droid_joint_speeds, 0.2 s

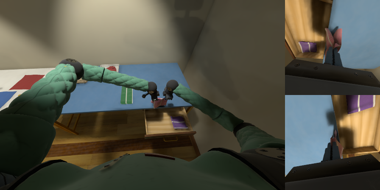R joints 23 45 -43 115 43 -92 -43, 646 -260 941, 14 1 -99, -99 0 -14, 3. L joints 78 16 -112 102 61 -51 7, 646 -165 940, 14 -30 -94, 99 1 14, 3. Torso joints 916. Base. Camera 140 -9 1668, 61 -4 -79, -6 -100 0

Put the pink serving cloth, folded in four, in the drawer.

[-0.26, 0.27, 0.08, 0.24, -0.06, 0.23, 0.05, 1.00, -0.04, -0.17, -0.05, 0.09, -0.24, -0.10, 0.30, 1.00, -0.001, 0.000, 0.000, 0.00]
